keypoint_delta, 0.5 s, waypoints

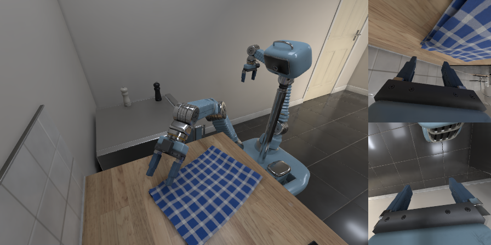R 504 473 1327, 0 100 0, -91 0 -41, 94. L -93 429 344, -40 63 -67, 86 0 -52, 64. Camera 1405, -2 55 83, 100 4 0

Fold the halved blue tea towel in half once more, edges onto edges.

R501500500499500500499500500 L654478466511467477507497483
